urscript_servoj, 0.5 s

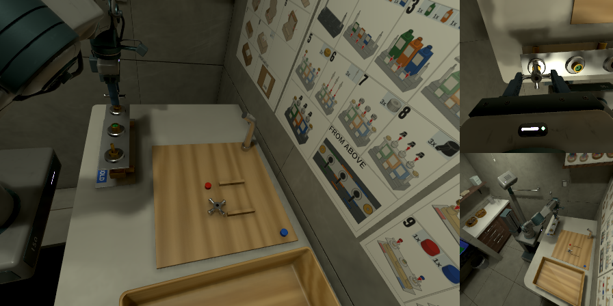R joints -157 -44 -86 115 -46 75 86, 359 276 1014, -1 0 -100, 2 -100 0, 59. Torso joints 479. Base. Camera 447 -379 1432, 33 63 -70, 94 -28 19
servoj([-2.7401, -0.7738, -1.5046, 2.0060, -0.8002, 1.3056, 1.5009])
rq_move(118)
set_torso([0.479])
set_base([0.000, 0.000, 0.0000])

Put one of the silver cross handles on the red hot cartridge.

servoj([-2.7466, -0.7899, -1.5119, 2.0185, -0.8203, 1.2981, 1.5165])
rq_move(132)
set_torso([0.478])
set_base([0.000, 0.000, -0.0002])
